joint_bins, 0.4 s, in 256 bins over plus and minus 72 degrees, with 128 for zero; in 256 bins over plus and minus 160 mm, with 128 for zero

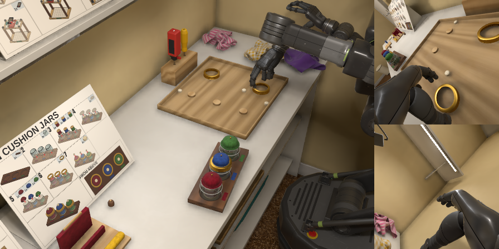R joints -19 10 16 141 3 -18 3, 411 -323 181, 89 -22 -41, 44 9 90, 96, tips 15 -12 123, 21 106 124, 4 106 125, -13 107 122, -28 104 102. L joints 102 0 -116 94 -98 97 -24, 430 15 53, -1 0 -100, -46 -89 0, 85, tips 15 3 124, 24 -97 125, 7 -97 125, -10 -40 66, -21 -39 60. Torso joints 262. Base. Camera 43 1491 1025, 34 -70 -63, -90 -44 0

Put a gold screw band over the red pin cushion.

128 128 128 128 128 128 128 255 128 128 128 128 128 128 128 128 128 128 128 128 128 128 128 123 126 124 125 124 125 130 225 128 128 128 128 128 128 128 128 128 128 128 128 128 128 128 128 128 128 128
